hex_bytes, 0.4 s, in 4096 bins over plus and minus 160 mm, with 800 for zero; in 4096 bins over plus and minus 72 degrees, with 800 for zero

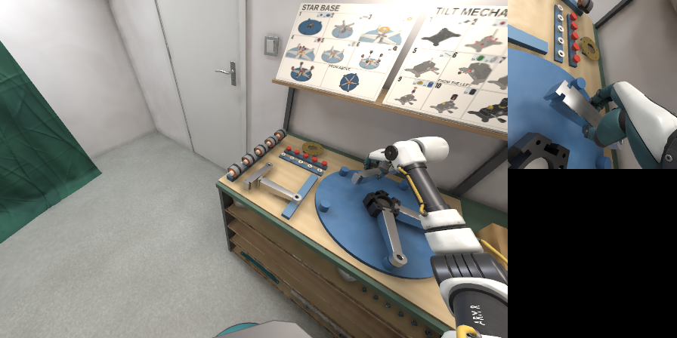R 487 476 511, 25 97 7, -29 0 96, 25, tips 14 27 124, 23 68 125, 6 67 125, -10 42 56, -22 42 51. Base. Head -13 35. Camera 608, 2 67 74, 100 -2 0

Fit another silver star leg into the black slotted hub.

47A55C8C37917FE65EE37800800800800800800800800800800800800800800800800800800800800
